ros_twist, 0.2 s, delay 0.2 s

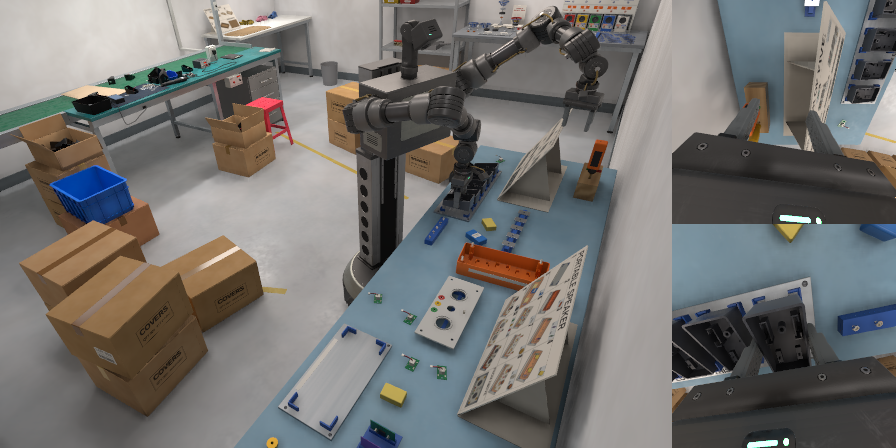R 375 -14 53, 1 0 -100, 40 -92 1, 57. L 547 353 308, -1 -1 -100, -98 -18 1, 66. Base. Camera 1273 -1131 931, -70 43 -57, 56 83 -6

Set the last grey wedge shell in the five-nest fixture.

right_twist: {linear: {x: 0.000, y: 0.000, z: 0.000}, angular: {x: 0.00, y: 0.00, z: 0.00}}
right_gripper: {position: 0.046}
left_twist: {linear: {x: 0.064, y: 0.124, z: -0.061}, angular: {x: 0.01, y: 0.01, z: 1.74}}
left_gripper: {position: 0.066}
cmd_vel: {linear: {x: 0.000, y: 0.000}, angular: {z: 0.00}}
